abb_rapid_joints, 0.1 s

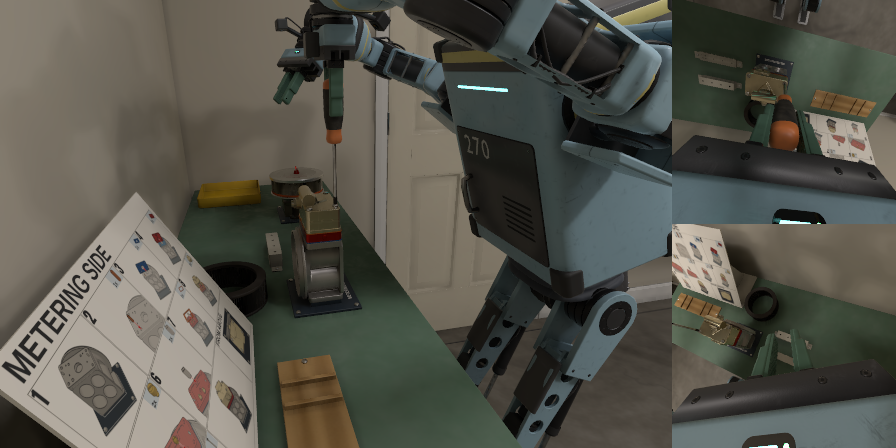R joints 145 73 -104 121 -81 65 18, 466 -282 1212, 54 35 -77, 54 -84 0, 20. L joints 128 16 -82 94 -69 102 -99, 411 23 1212, 1 -1 -100, 2 100 -1, 29. Torso joints 478. Base. Camera 556 735 1276, -19 -92 -35, -98 21 -3
T_ROB_R: MoveAbsJ [144.6,72.7,-104.4,121.1,-80.8,64.7,18.2], vmax, fine, tool0;
T_ROB_R: g_MoveTo 19.5;
T_ROB_L: MoveAbsJ [128.2,16.1,-81.7,93.9,-68.5,101.6,-99.3], vmax, fine, tool0;
T_ROB_L: g_MoveTo 28.9;
Set_torso [478.4];
Set_base [0.0,0.0,0.0];

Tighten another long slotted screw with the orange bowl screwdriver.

T_ROB_R: MoveAbsJ [144.6,72.8,-104.3,121.2,-80.8,64.7,18.2], vmax, fine, tool0;
T_ROB_L: MoveAbsJ [129.2,16.0,-82.1,93.0,-67.2,101.6,-91.6], vmax, fine, tool0;
T_ROB_L: g_MoveTo 11.1;
Set_base [0.1,0.1,0.0];
